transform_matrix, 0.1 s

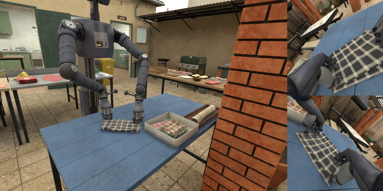R 360 -143 35, 20 -3 -98, 85 -49 19, 36, tips 13 19 125, 21 71 126, 4 70 126, -13 71 122, -27 73 109. L 524 -51 33, -1 -5 -100, -58 81 -3, 29, tips 15 -25 124, 21 -69 125, 4 -69 125, -13 -67 122, -28 -69 109. Base. Camera 1106 -750 529, -56 76 -32, 79 61 4
right matrix: 0.485 0.851 0.204 0.360 0.872 -0.489 -0.030 -0.143 0.075 0.192 -0.978 0.035; gripper: 0.036; thumb: 0.013 0.019 0.125; index: 0.021 0.071 0.126; middle: 0.004 0.070 0.126; ring: -0.013 0.071 0.122; little: -0.027 0.073 0.109
left matrix: -0.813 -0.583 -0.007 0.524 -0.582 0.812 -0.046 -0.051 0.033 -0.033 -0.999 0.033; gripper: 0.029; thumb: 0.015 -0.025 0.124; index: 0.021 -0.069 0.125; middle: 0.004 -0.069 0.125; ring: -0.013 -0.067 0.122; little: -0.028 -0.069 0.109
base: 0.000 0.000 0.000

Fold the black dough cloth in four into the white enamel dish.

right matrix: 0.484 0.850 0.205 0.360 0.872 -0.489 -0.031 -0.143 0.074 0.194 -0.978 0.042; gripper: 0.033; thumb: 0.015 0.022 0.125; index: 0.021 0.071 0.125
left matrix: -0.813 -0.582 -0.008 0.524 -0.581 0.812 -0.046 -0.051 0.033 -0.033 -0.999 0.040; gripper: 0.032; thumb: 0.015 -0.024 0.124; index: 0.021 -0.071 0.125; middle: 0.004 -0.071 0.125; ring: -0.013 -0.071 0.122; little: -0.028 -0.073 0.109
